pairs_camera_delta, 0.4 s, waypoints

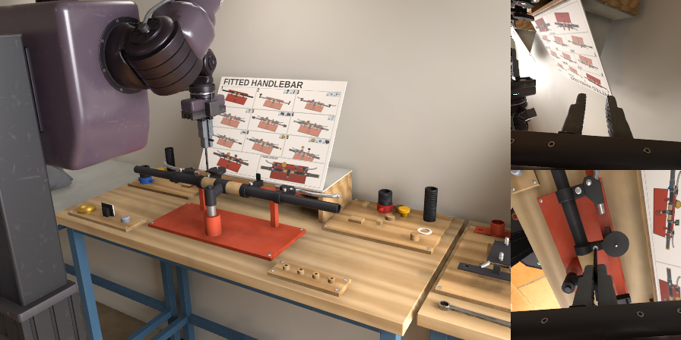R -128 -72 1267, 5 95 32, 70 -26 66, 4. L -343 -164 1459, 100 1 8, -7 -31 95, 25. Base. Camera 545, -5 -95 -32

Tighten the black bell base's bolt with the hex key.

R: position x=+1 y=+12 z=+3 rotation rx=-0.1 ry=-0.1 rz=-0.1 grip=-4 | L: position x=+0 y=+0 z=+0 | base forward=+0 left=+0 turn_left=+0.0
